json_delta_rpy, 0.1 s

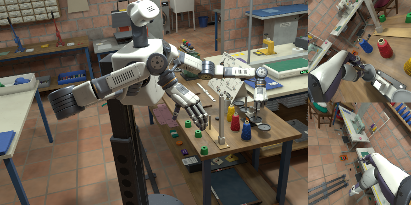R 359 -419 476, 0 -1 -100, 96 -29 0, 96, tips 15 -12 123, 21 106 124, 4 106 125, -13 107 122, -28 104 102. L 596 352 118, 0 0 -100, -1 100 0, 3, tips 16 -37 125, 24 -55 125, 6 -55 126, -10 -42 56, -22 -42 51. Base. Camera 549 -1262 976, -31 84 -44, 95 30 -10

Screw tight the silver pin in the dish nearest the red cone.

{"left": {"rotation": {"roll": 0.0, "pitch": 0.0, "yaw": 2.0}, "grip": 0.00, "thumb": {"thumb_x": 0.5, "thumb_y": 5.6, "thumb_z": 1.5}, "index": {"index_x": 1.0, "index_y": -3.5, "index_z": 1.0}, "middle": {"middle_x": 0.0, "middle_y": -3.5, "middle_z": 1.0}}}
